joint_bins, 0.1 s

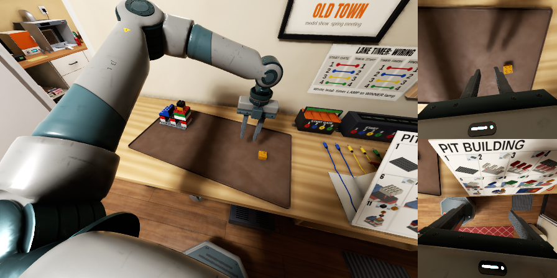R joints -6 118 23 119 -58 89 -144, 415 -438 253, 0 0 -100, 0 -100 0, 128. L joints 113 18 -113 101 110 -73 84, 577 41 90, 0 1 -100, 16 -99 -1, 40. Torso joints 653. Base. Head 23 46. Camera 129 30 500, 64 28 -72, 39 -92 0

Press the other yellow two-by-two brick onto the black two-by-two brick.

128 128 128 128 128 128 128 255 125 120 128 124 127 131 134 80 128 128 128 128 128 128
